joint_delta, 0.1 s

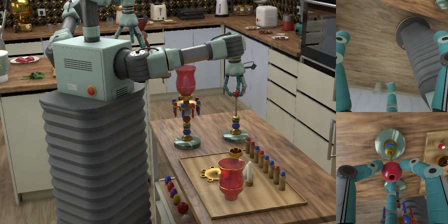R joints 102 47 -110 79 -114 98 -10, 568 -373 233, 2 -7 -100, -98 -19 0, 34, tips 0 -26 146, 22 11 146, -22 12 146. L joints 117 33 -86 104 -109 127 -61, 432 136 449, 0 0 -100, 0 -100 0, 142, tips 0 82 147, 71 -41 147, -71 -41 147. Torso joints 493. Base. Camera -1266 -1237 883, 77 53 -34, 55 -83 -4

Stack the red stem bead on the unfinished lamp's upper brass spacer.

R452498508494494456522485t500505498i495497498m506496497 B500500500
